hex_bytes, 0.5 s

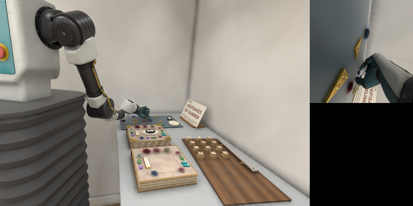R -14 379 1115, 83 55 11, -13 0 99, 13, tips 15 27 125, 15 67 126, 6 44 75, -10 40 66, -21 39 60. Base. Camera 398, 1 23 97, 100 -5 0

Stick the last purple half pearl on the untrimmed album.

7F48167FF800800800F2A7FD84C8007FA7CC801800800800800800800800800800800800800
